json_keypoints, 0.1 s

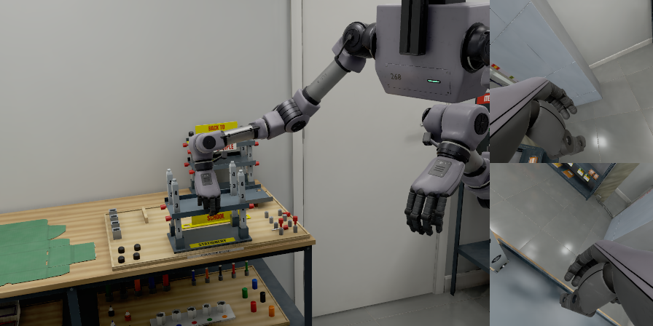R 404 -555 1004, -12 -30 -95, 34 88 -32, 20, tips 15 29 124, 22 65 125, 5 64 125, -11 40 66, -27 38 60. L 480 310 1250, 0 0 -100, -100 0 0, 38, tips 15 -21 124, 23 -73 125, 5 -73 125, -13 -74 122, -34 -74 109. Base. Camera 1428 912 1738, -59 -74 -31, -77 63 -4
{"right": {"points": [418.1, -519.0, 1117.1, 397.1, -572.9, 1010.1, 410.9, -537.4, 997.1], "thumb": [14.9, 29.2, 124.4], "index": [22.0, 64.6, 125.3], "middle": [5.0, 64.2, 125.3], "ring": [-11.3, 40.2, 65.9], "little": [-27.1, 37.7, 59.7]}, "left": {"points": [480.0, 309.3, 1369.9, 451.3, 309.9, 1249.8, 508.8, 309.9, 1249.9], "thumb": [15.4, -20.6, 124.2], "index": [22.8, -73.1, 125.3], "middle": [5.0, -73.0, 125.3], "ring": [-13.2, -73.8, 121.8], "little": [-33.8, -74.4, 109.2]}, "base": [0.0, 0.0, 0.000]}

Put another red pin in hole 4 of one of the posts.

{"right": {"points": [419.3, -512.8, 1133.2, 398.3, -566.8, 1026.1, 412.3, -530.9, 1013.0], "thumb": [14.9, 28.7, 124.7], "index": [22.2, 64.5, 125.4], "middle": [5.0, 64.3, 125.3], "ring": [-11.3, 40.2, 66.0], "little": [-27.1, 37.7, 59.8]}, "left": {"points": [479.8, 309.3, 1369.8, 451.0, 309.9, 1249.8, 508.7, 309.8, 1249.8], "thumb": [15.4, -20.0, 124.4], "index": [22.8, -73.0, 125.4], "middle": [5.0, -73.1, 125.3], "ring": [-13.6, -74.1, 121.7], "little": [-33.8, -74.2, 109.2]}, "base": [0.0, -0.1, 0.000]}
